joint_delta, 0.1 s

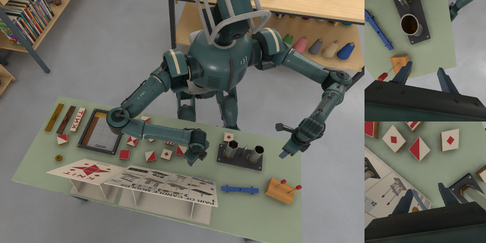R joints 96 58 -100 123 -91 83 -145, 375 -217 889, 0 1 -100, -50 86 0, 65. L joints 91 37 -81 96 92 -99 89, 477 154 963, 0 0 -100, -49 87 -1, 65. Torso joints 341. Base. Camera 686 -364 1890, -45 12 -88, 29 96 -1

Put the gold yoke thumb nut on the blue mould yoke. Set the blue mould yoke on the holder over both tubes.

R500503500500500499498500 L501498500500500499502500 B499486469
